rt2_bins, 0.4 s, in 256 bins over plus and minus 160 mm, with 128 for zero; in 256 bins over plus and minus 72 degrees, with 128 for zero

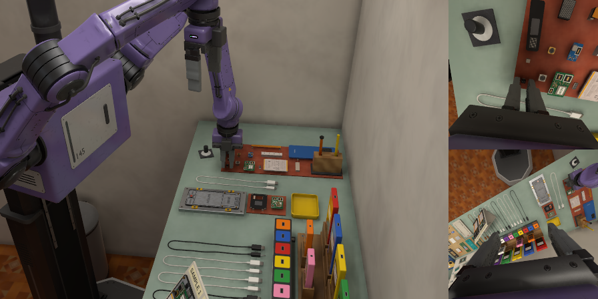R 420 60 493, 0 0 -100, 0 100 0, 94. L 346 373 26, 0 0 -100, 95 31 0, 16. Base. Camera 837 -819 955, -32 76 -56, 92 39 0

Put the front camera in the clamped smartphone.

0 128 128 128 128 128 128 0 128 128 128 128 128 128 223 128 128 128
